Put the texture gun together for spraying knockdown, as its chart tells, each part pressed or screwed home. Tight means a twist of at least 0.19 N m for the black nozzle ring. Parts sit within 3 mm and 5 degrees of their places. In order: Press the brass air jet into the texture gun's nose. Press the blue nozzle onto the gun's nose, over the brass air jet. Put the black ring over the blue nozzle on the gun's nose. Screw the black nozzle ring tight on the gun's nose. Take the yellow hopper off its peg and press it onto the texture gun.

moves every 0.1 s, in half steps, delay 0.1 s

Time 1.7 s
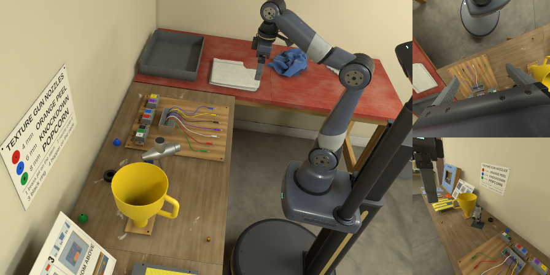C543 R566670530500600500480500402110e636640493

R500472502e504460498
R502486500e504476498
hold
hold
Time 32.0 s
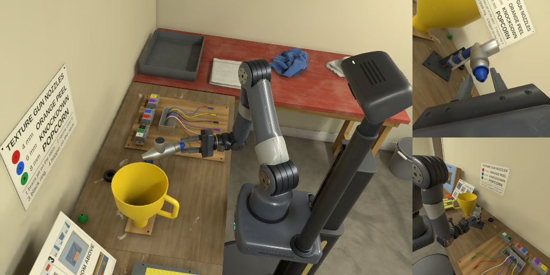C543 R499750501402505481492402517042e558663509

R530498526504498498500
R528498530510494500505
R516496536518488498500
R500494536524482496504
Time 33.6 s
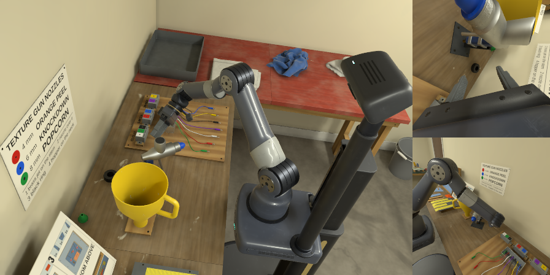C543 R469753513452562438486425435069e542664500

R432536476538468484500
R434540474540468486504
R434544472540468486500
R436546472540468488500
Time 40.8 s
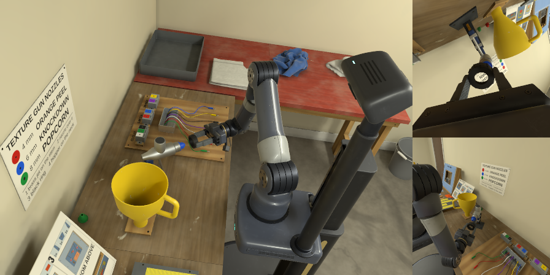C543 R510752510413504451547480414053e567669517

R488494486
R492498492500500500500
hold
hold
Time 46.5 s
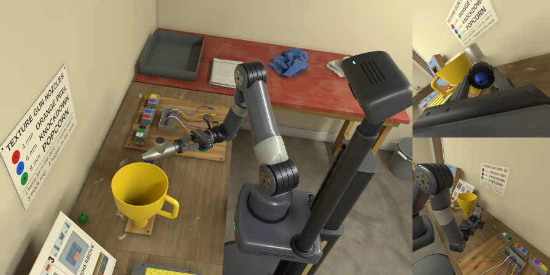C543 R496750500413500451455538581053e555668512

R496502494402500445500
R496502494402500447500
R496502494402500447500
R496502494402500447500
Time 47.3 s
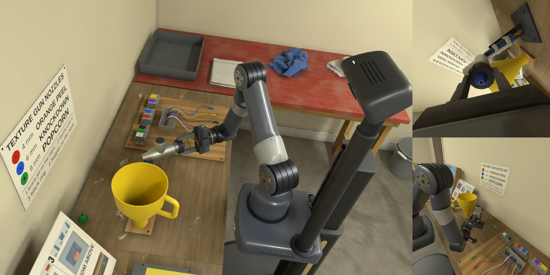C543 R496750500413500451520592465053e555668512

hold
hold
R500500498500500500500
hold
hold
hold
R500500498
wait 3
R498500496494500498514
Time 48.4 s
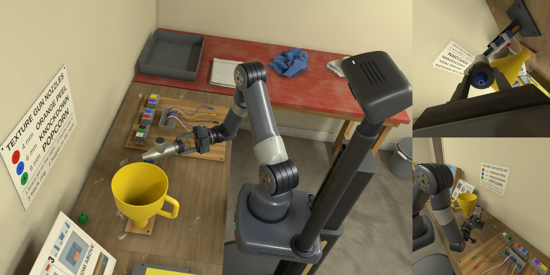C543 R496750500413500451522590461053e555668512

R496500496496500498500
R498500496532500518500
R500498498574500542500
R500498498592500552500
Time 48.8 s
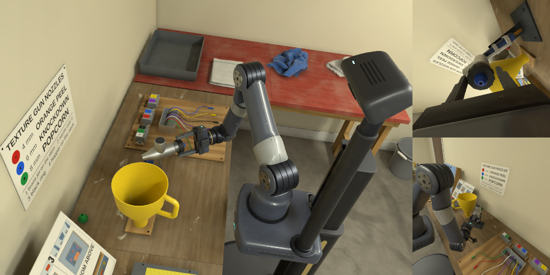C543 R495750499413500451514596476067e555668512

R500500500598500553500
R502500500598500555500
R502500500596500553500
R500498498596500553500
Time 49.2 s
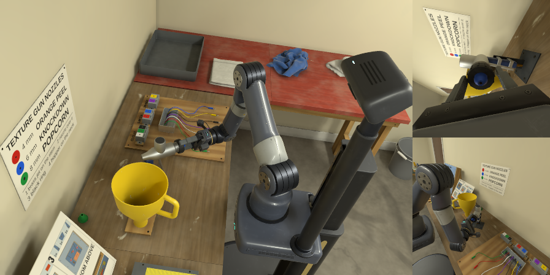C543 R495750500413500451475586545067e554668512

R500498498598500555500
R500500498598500555500
R500500500598500553500
R502498500596500553500
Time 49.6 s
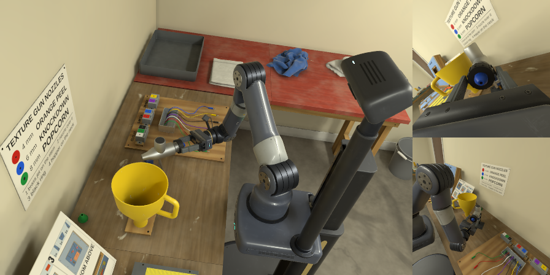C543 R495750499413500451452519586067e554668512

R502498498596500553500
R500500498596500553500
R500500498598500555500
R500500500598500555500
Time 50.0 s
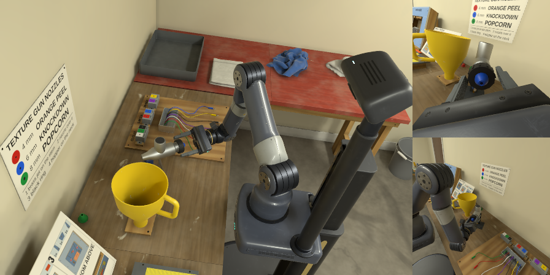C543 R495750499413500451460441571067e555668512

R500500500598500553500
R502498500598500553500
R502498498596500553500
R500500498596500555500
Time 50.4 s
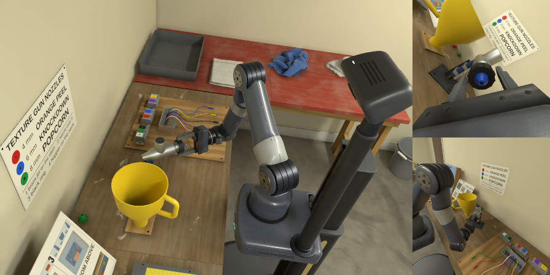C543 R496750500413500451495401509067e555668512

R500500498596500553500
R500500500596500553500
R502498500598500553500
R502500500596500553500
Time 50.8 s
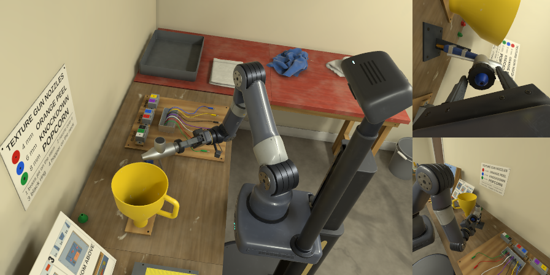C543 R495750500413500451533425442067e554668512

R500500498590500550476
R500500498562500534500
R500498498522500512500
R500498500468500482500
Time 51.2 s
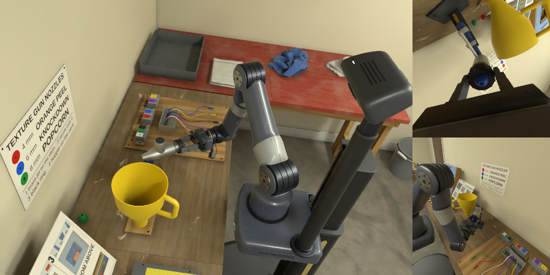C543 R495750499413500451548477415055e554668512

R500498500426500460500
R500498500408502449500
R500498500404500447500
R500498500402500447500
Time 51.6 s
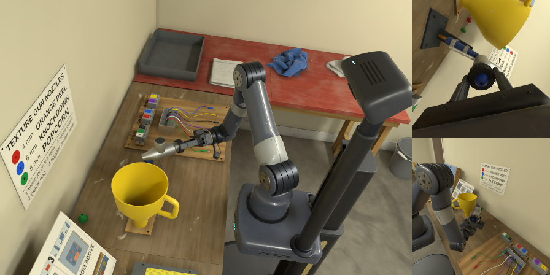C543 R495750499413500451529419449055e554668512

R500500500404500447500
R500500500404500447500
R500500500404500447500
R500500500402500445500
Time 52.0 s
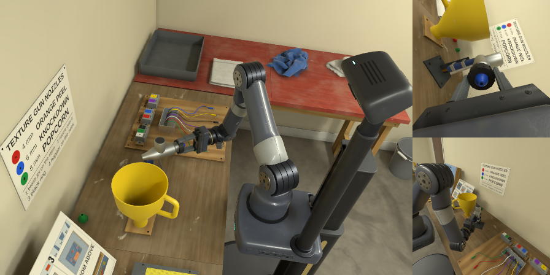C543 R495750499413500451495400508055e554668512

R500502500402500447500
R500502500402500447500
R500502500404500447500
R500502500404500447500
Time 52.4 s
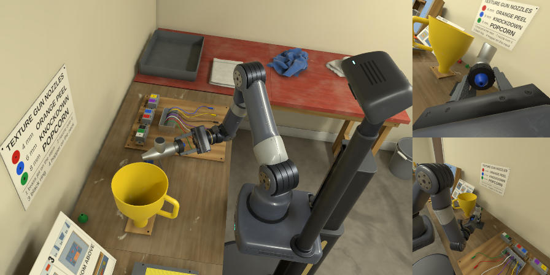C543 R495750499413500451461440570055e554668512

R500502500404500447500
R500502500402500445500
R500502498402500445500
R500502498404500447500
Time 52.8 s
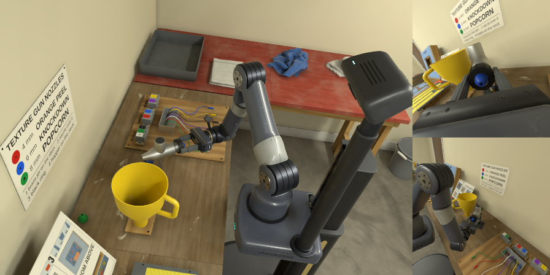C543 R495750499413500451452518586055e554668512

R502502498410500448500
R502502498442500466500
hold
hold
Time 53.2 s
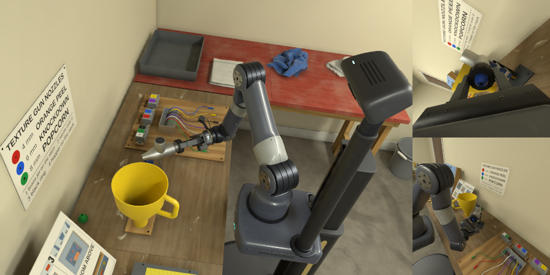C543 R495750500413500451466571562055e554668512

R502502498500500500500
R502502498500500500512
R502502498496500498500
R502502498498500498500
R500500498534500518500
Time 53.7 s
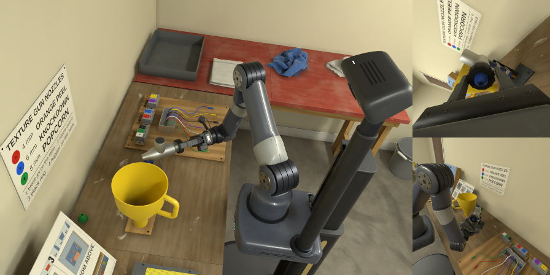C543 R495750499413500451466573560067e554668512

R500498498574500542500
R500498498594500551500
R502500498598500553500
R502500498596500553500
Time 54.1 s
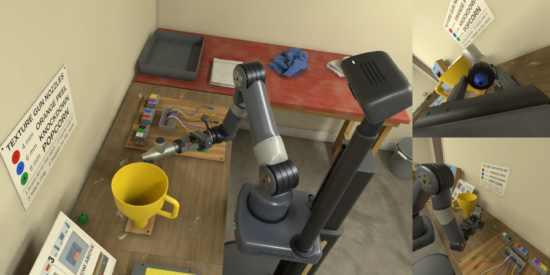C543 R495750499413500451454530584067e554668512

R500500500598500555500
R500500500598500555500
R500500500596500553500
R500498498598500553500
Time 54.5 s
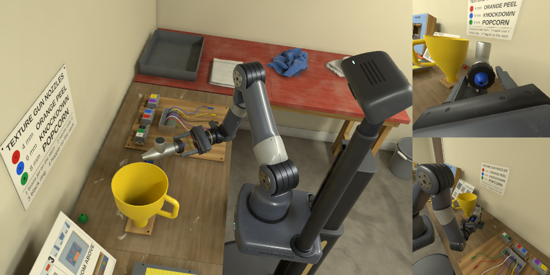C543 R495750499413500451458449575067e554668512

R500498498598500553500
R502500498598500553500
R502500500596500553500
R500500500596500553500
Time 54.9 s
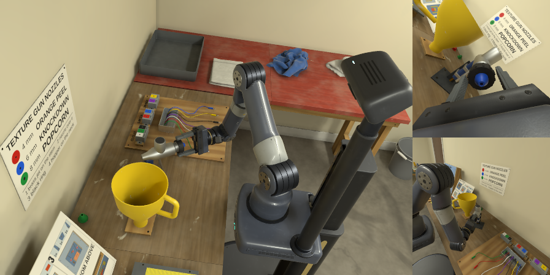C543 R495750499413500451490402518067e554668512

R500500500598500553500
R500498498598500553500
R502498498596500553500
R502500498596500553500
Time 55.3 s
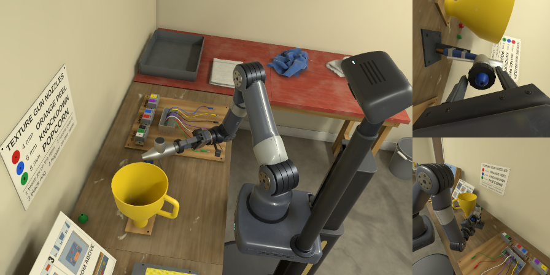C543 R495750499413500451532425442067e554668512

R500500500592500551476
R500498500562500534500
hold
R502500498470500484500
